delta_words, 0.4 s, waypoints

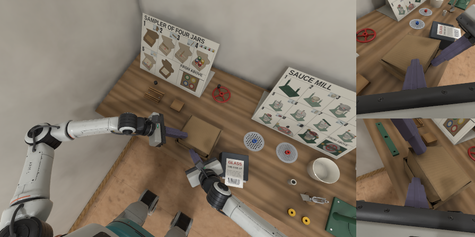R 16 751 97, -28 75 60, 91 0 42, 0. L -19 709 167, 74 67 -2, 14 -19 -97, 0. Base. Camera 1624, -6 94 33, 100 6 0

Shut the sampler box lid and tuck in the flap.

R right 11 up 16 near 18 tipnear 2 ccw 4 tipright 2 L left 5 down 26 near 7 tipaway 0 B500500500
